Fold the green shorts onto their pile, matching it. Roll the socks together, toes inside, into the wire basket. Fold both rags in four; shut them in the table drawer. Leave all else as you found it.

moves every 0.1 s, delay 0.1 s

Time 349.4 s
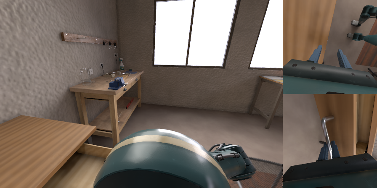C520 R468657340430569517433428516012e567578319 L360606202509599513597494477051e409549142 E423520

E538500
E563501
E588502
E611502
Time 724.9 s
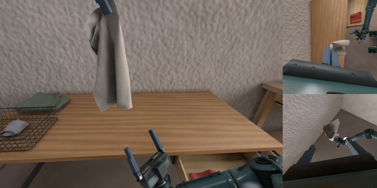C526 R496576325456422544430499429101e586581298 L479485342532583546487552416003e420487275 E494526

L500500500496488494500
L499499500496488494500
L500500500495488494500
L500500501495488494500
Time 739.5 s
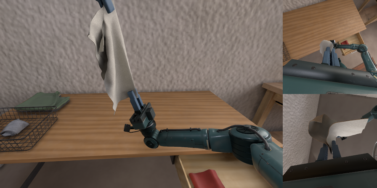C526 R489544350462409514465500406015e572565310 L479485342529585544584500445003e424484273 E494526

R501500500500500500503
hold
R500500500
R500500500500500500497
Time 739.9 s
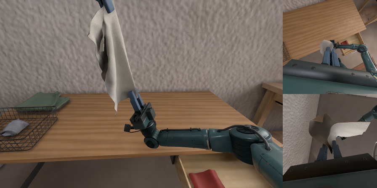C526 R489544350462409514465500406018e572564310 L479485342529585544584500445003e424484273 E494526

hold
R500500500
hold
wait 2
R500500500500500500503
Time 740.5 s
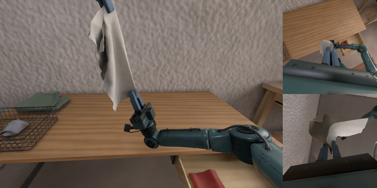C526 R489544350462409514465500406015e572565310 L479485342529585544584500445003e424484273 E494526

hold
R500500500500500500497
hold
hold
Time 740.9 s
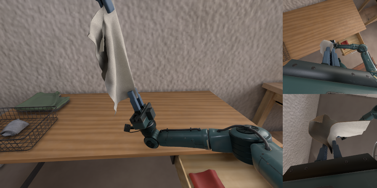C526 R489544350462409514465500406015e572565310 L479485342529585544584500445003e424484273 E494526

hold
hold
hold
R500500500500500500503
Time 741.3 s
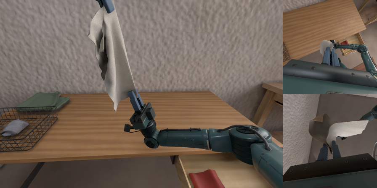C526 R489544350462409514465500406015e572565310 L479485342529585544584500445003e424484273 E494526

hold
R500500500500500500504
R499500500500501500500
R499500501500503500510
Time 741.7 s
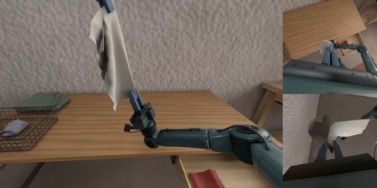C526 R489544350462409514465500406022e572565310 L479485342529585544584500445003e424484273 E494526

R498501502500504500500
R498501502500505500511e497499501
R497501501500505500500
R497500501500505500511
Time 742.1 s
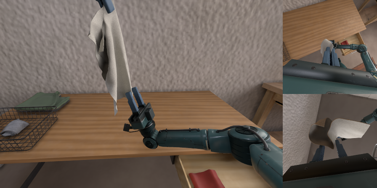C526 R488544351463409516460500408041e572565310 L479485342529585544584500445003e424484273 E494526

R498500502500505500500
R498501502500505500510
R498501502500505500500
R498501501500504500506
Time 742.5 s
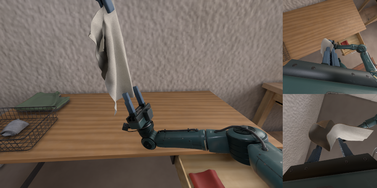C526 R487544351464409519454500411060e570565310 L479485342529585544584500445003e424484273 E494526

R498501501500503500500
R499501501500502500500
hold
R500499500
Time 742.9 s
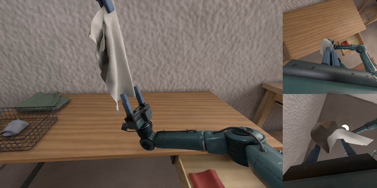C526 R487545352465409521450500414066e570566310 L479485342529585544584500445003e424484273 E494526

hold
hold
hold
hold
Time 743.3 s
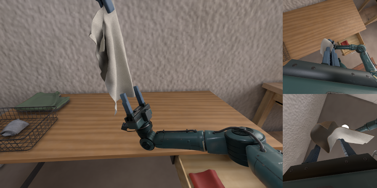C526 R487544352465409521449500414066e570566310 L479485342529585544584500445003e424484273 E494526

hold
hold
hold
hold
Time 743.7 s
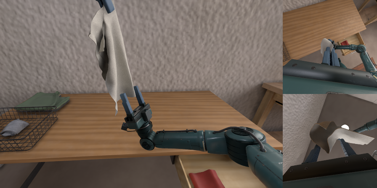C526 R487544352465409521449500414066e570566310 L479485342529585544584500445003e424484273 E494526

hold
hold
hold
hold
R502500503500500500516
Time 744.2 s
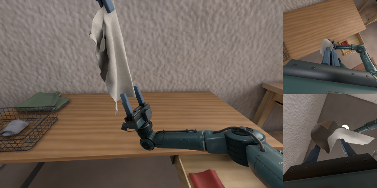C526 R487544352465409521449500414066e570566310 L479485342529585544584500445003e424484273 E494526

R504500506500500500526
R503500508
R501500507
R497500506
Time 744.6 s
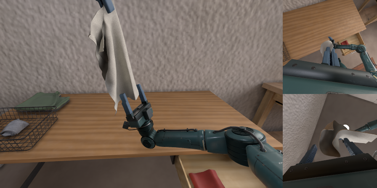C526 R488544354465409521449500414092e570566310 L479485342529585544584500445003e424484273 E494526

R495500505
R495501504
R495501503
hold
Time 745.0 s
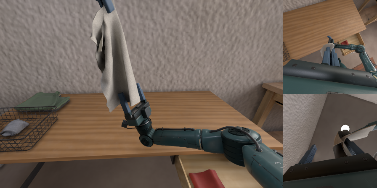C526 R486545356465409520449500414092e567567311 L479485342529585544584500445003e424484273 E494526

hold
hold
hold
hold
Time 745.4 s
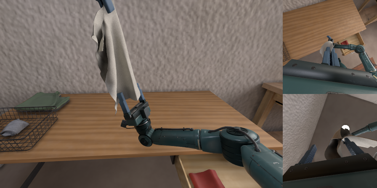C526 R485545356465409521449500414092e566567311 L479485342529585544584500445003e424484273 E494526

hold
hold
hold
hold
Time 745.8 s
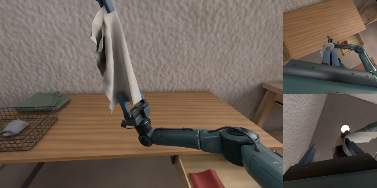C526 R485545356465409521449500414092e566567311 L479485342529585544584500445003e424484273 E494526

hold
hold
hold
hold
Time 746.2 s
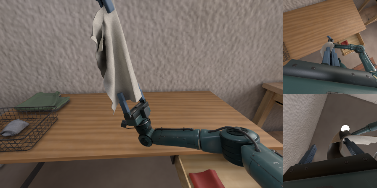C526 R485545356465409521449500414092e566567311 L479485342529585544584500445003e424484273 E494526

hold
hold
hold
hold
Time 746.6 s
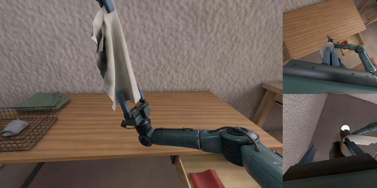C526 R486545356465409521449500414092e566567311 L479485342529585544584500445003e424484273 E494526

hold
hold
hold
hold
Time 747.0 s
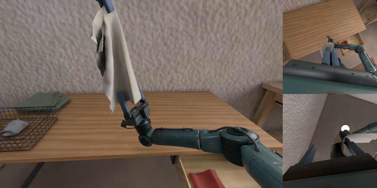C526 R486545356465409521449500414092e566567311 L479485342529585544584500445003e424484273 E494526

hold
hold
hold
hold
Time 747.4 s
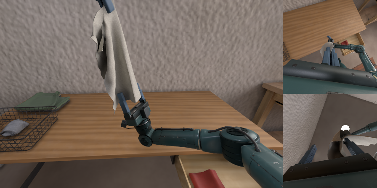C526 R485545356465409521449500414092e566567311 L479485342529585544584500445003e424484273 E494526

hold
hold
hold
hold
